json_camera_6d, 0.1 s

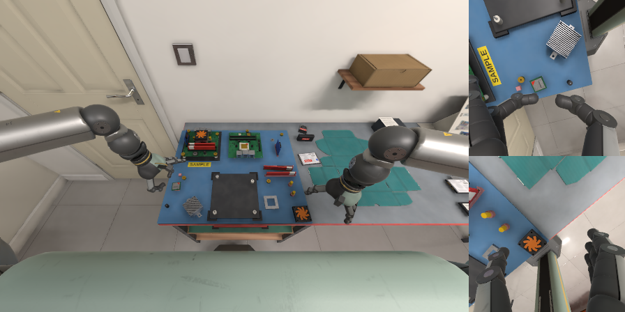R 340 171 568, 5 61 79, 79 46 -40, 126, tips 0 -73 145, 23 73 147, 0 72 147, -23 73 147. L -267 101 622, 19 61 77, -35 78 -53, 24, tips 0 22 129, 23 -103 129, 0 -20 130, -23 -103 129. Base. Head 0 54. Camera 692, 0 -58 -81
{"right": {"position": [0.340, 0.171, 0.568], "rotation": [0.608, -0.648, 0.458, 0.792, 0.459, -0.402], "gripper": 0.126, "thumb": [0.000, -0.073, 0.145], "index": [0.023, 0.073, 0.147], "middle": [0.000, 0.072, 0.147], "ring": [-0.023, 0.073, 0.147]}, "left": {"position": [-0.267, 0.101, 0.622], "rotation": [0.918, 0.169, -0.359, -0.349, 0.776, -0.526], "gripper": 0.024, "thumb": [0.000, 0.022, 0.129], "index": [0.023, -0.103, 0.129], "middle": [0.000, -0.020, 0.130], "ring": [-0.023, -0.103, 0.129]}, "base": [0.000, 0.000, 0.000], "head": [-0.001, 0.944]}

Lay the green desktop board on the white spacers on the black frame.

{"right": {"position": [0.329, 0.163, 0.575], "rotation": [0.722, -0.563, 0.402, 0.690, 0.549, -0.472], "gripper": 0.110, "thumb": [0.000, -0.063, 0.145], "index": [0.023, 0.063, 0.147], "middle": [0.000, 0.061, 0.147], "ring": [-0.023, 0.063, 0.147]}, "left": {"position": [-0.267, 0.101, 0.622], "rotation": [0.918, 0.169, -0.360, -0.349, 0.776, -0.526], "gripper": 0.024, "thumb": [0.000, 0.022, 0.129], "index": [0.023, -0.103, 0.129], "middle": [0.000, -0.020, 0.130], "ring": [-0.023, -0.103, 0.128]}, "base": [0.000, 0.000, 0.000], "head": [-0.001, 0.944]}
